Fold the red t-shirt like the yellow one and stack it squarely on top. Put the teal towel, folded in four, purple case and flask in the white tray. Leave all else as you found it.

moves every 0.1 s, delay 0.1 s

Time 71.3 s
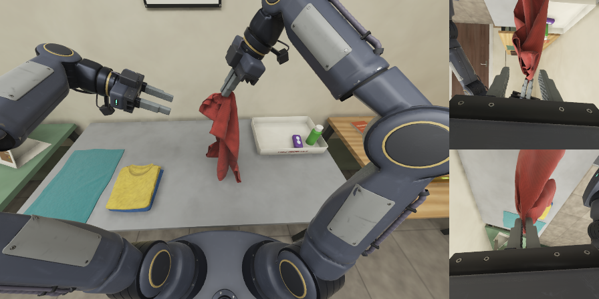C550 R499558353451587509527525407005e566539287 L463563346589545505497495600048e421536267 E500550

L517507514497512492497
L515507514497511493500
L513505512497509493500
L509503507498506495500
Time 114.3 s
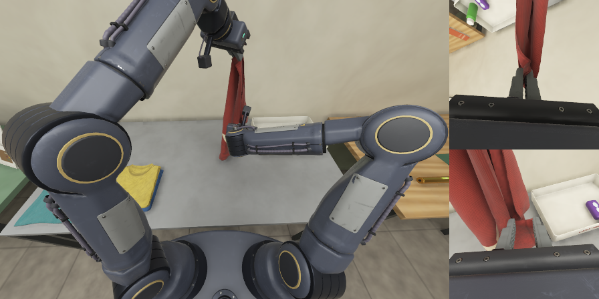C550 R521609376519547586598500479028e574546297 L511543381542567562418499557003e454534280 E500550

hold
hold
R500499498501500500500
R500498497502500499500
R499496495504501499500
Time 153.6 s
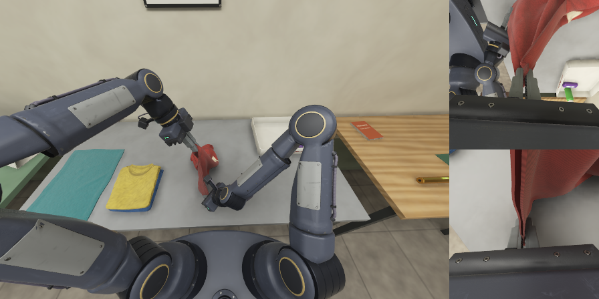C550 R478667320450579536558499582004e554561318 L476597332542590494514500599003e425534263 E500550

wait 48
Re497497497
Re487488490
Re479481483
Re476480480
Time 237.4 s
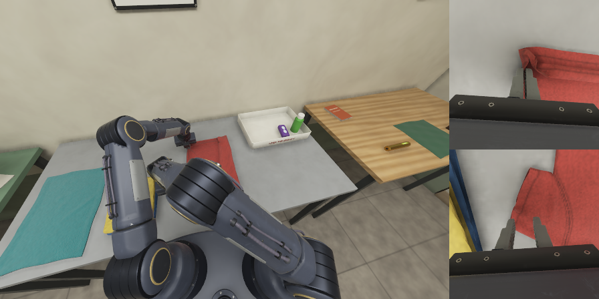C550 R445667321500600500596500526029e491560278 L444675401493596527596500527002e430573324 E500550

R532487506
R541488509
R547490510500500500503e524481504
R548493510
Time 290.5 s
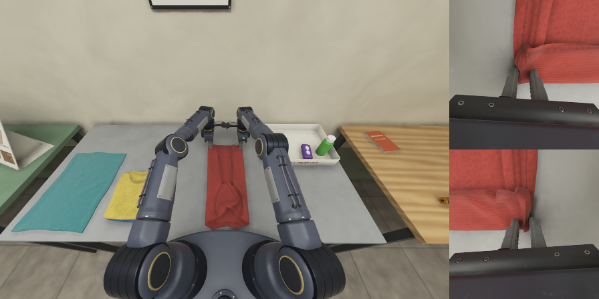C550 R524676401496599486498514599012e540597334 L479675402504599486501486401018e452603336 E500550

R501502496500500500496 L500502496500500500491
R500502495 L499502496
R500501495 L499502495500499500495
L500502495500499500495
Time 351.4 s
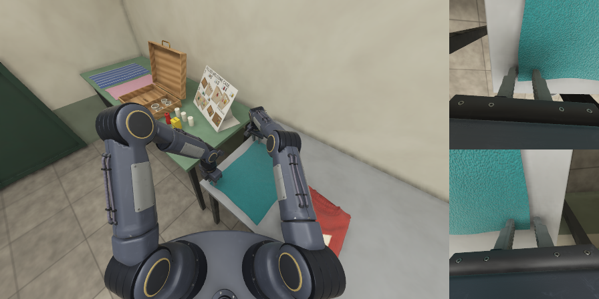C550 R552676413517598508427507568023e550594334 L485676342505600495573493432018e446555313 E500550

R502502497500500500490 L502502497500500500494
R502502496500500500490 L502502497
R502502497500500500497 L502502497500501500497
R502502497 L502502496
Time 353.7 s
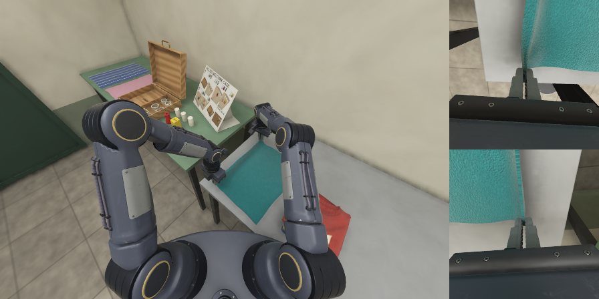C550 R557666409515598509427505568005e555580329 L489666337503600497573496432004e447548304 E500550

R510481490501500502500 L510481490501500502500
R511483489501500502500 L510483489
R512484488500500502500 L511484488501500501500
R513485488500500502500 L512486487502500502500
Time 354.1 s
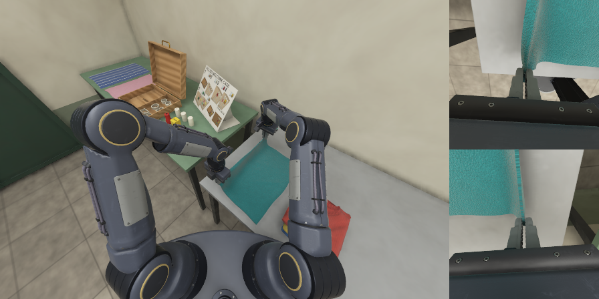C550 R561658405512599511427502568005e560572325 L494658333501600498573498432004e448544299 E500550

R513486487501500502500 L513487487
R512489488501500502500 L512489488501500501500
R510492490 L510492489501500501500
R507495492 L507495492
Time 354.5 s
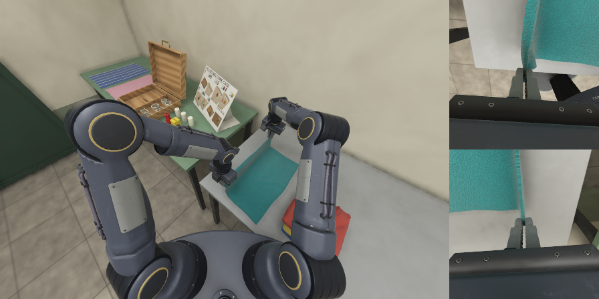C550 R567653400509599511427499568005e565566320 L499653328499600501573501432004e451541295 E500550

R504496495 L504497495
R502498497500500501500
hold
hold
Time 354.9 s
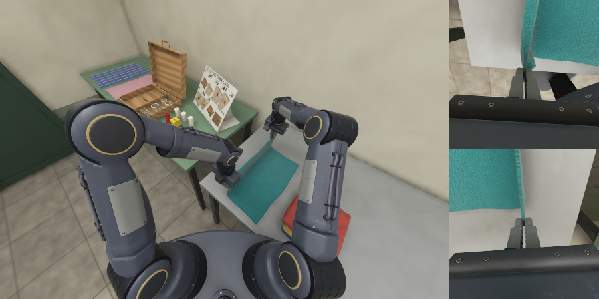C550 R569652399508599511427498568005e566565319 L501652326499600501573502432004e452541295 E500550

hold
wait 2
R499499500
hold
hold
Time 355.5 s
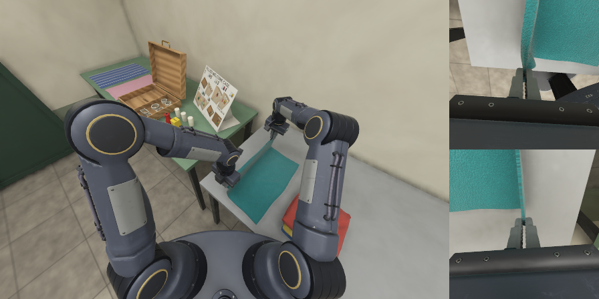C550 R568652399508599511427498568005e566565319 L501652326499600501573502432004e452541295 E500550

L499499499
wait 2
L499500499 B499499500
B498498500
B497497500
B496496500
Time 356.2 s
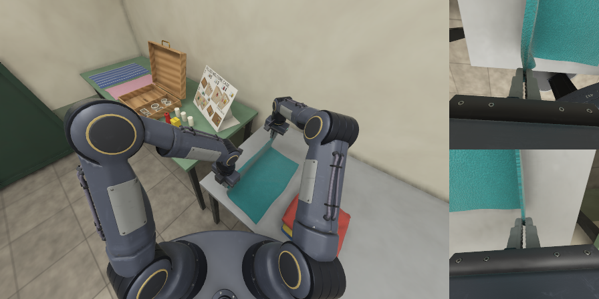C550 R568652399508599511427498568005e566565319 L500652326499600501573502432004e452541295 E500550

B495495500
B494494500
B494493500
B493492500
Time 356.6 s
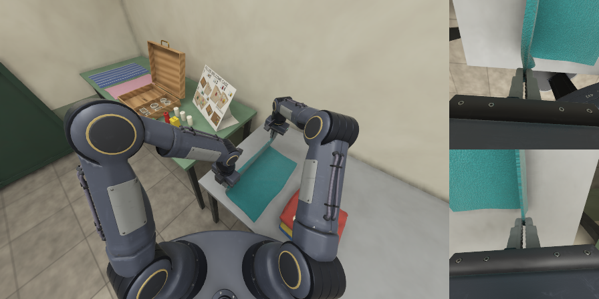C550 R568652399508599511427498568005e566565319 L500652326499600501573502432004e452541294 E500550

B493492500
B493492500
B494493500
B494493500
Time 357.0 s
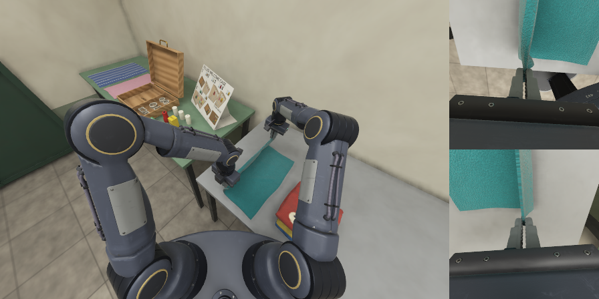C550 R568652399508599511427498568005e566565319 L500652326499600501573502432004e452541295 E500550

B494494500
B495495500
R499498499 B497497500
B498498500
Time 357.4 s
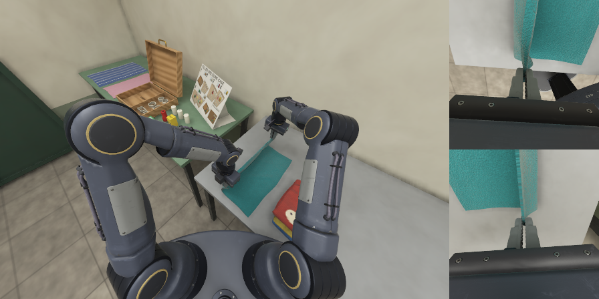C550 R568652399508599511427498568005e566565319 L500652326499600501573502432004e452541295 E500550

hold
hold
B500499500
hold
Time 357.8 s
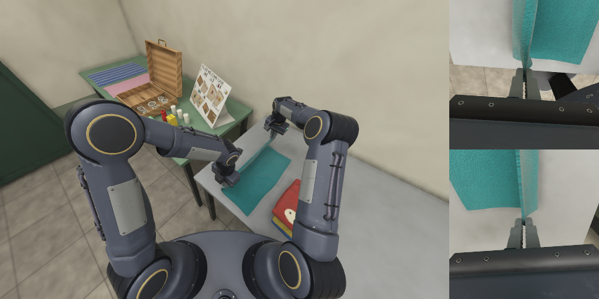C550 R568652399508599511427498568005e566565319 L500652326499600501573502432004e452541295 E500550

B499499500
L499499499 B498499500
B498498500
B498497500
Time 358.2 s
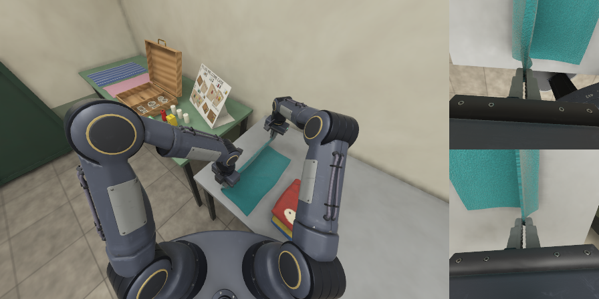C550 R568652399508599511427498568005e566565319 L500652326499600501573502432004e452541295 E500550

B497497500
B497497500
B497497500
B497497500
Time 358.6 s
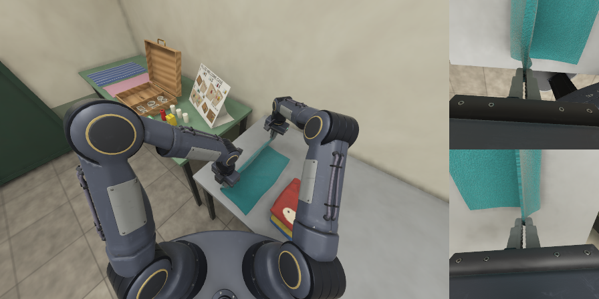C550 R568652399508599511427498568005e566565319 L500652326499600501573502432004e452541295 E500550

B497497500
B497496500
B496496500
B496496500
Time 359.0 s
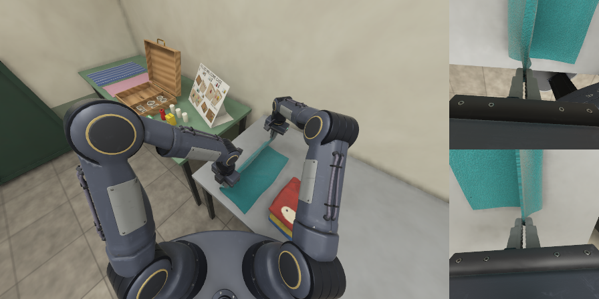C550 R568652399508599511427498568005e566565319 L500652326499600501573502432004e452541294 E500550

B496496500
B497496500
B496496500
B496496500
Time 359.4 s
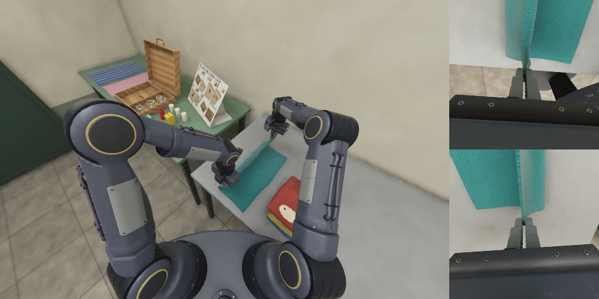C550 R568652399508599511427498568005e566565319 L500652326499600501573502432004e452541295 E500550

B496496500
B497496500
B497496500
B497496500
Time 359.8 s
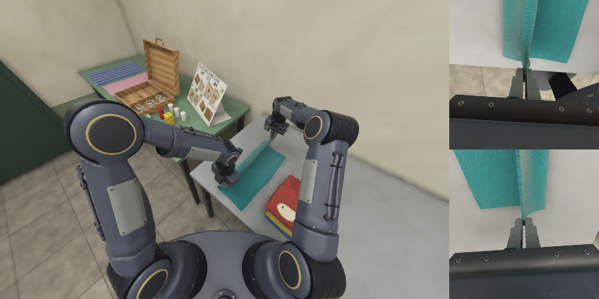C550 R568652399508599511427498568005e566565319 L500652326499600501573502432004e452541295 E500550

B497497500
B497497500
B497497500
B497497500
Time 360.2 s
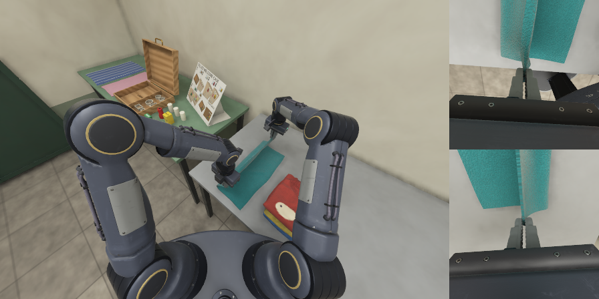C550 R568652399508599511427498568005e566565319 L500652326499600501573502432004e452541295 E500550

hold
B498498500
hold
B499498500
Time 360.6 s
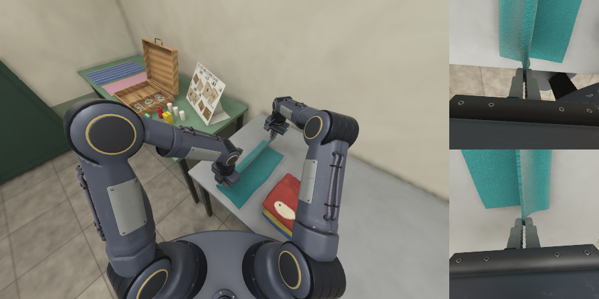C550 R568652399508599511427498568005e566565319 L500652326499600501573502432004e452541295 E500550

hold
hold
hold
hold
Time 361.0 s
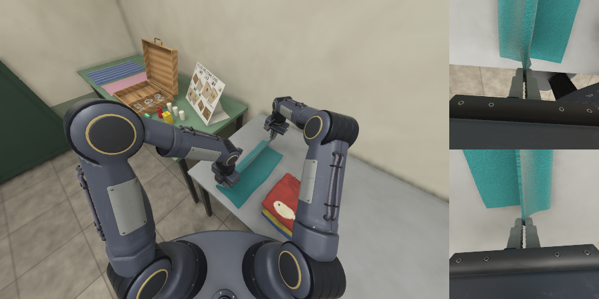C550 R568652399508599511427498568005e566565319 L500652326499600501573502432004e452541295 E500550

hold
hold
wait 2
R501500498 L501500498
R502501496501500501500 L502501496
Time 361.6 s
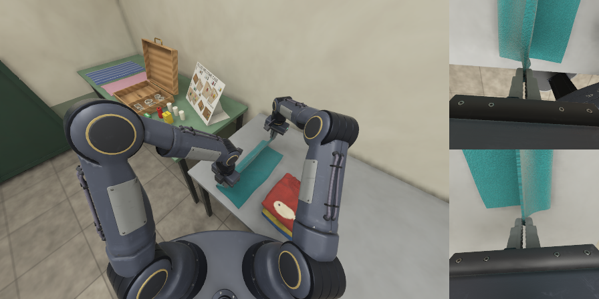C550 R568652399508599511427498568005e566565319 L501652326499600501573502432004e452541295 E500550

R505502494 L505503494501500501500
R507504492501500502500 L507505492502500502500
R509507490502500503500 L509508490503500503500
R510509489502500503500 L510509489503500503500
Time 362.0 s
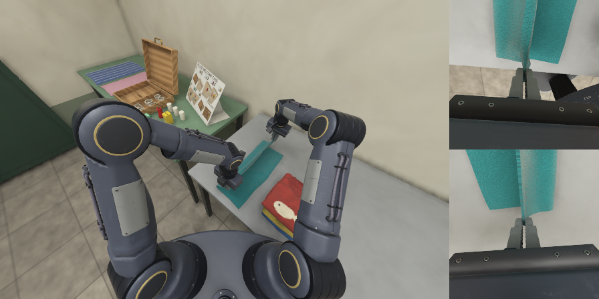C550 R571655396505599513427495568005e569563317 L503655324496600503573505432004e456541294 E500550

R510510489503500503500 L510510488503500503500
R510511489503500503500 L509511489503500503500
R509511490502500503500 L508512490503500503500
R508512491502500502500 L508513491502500503500
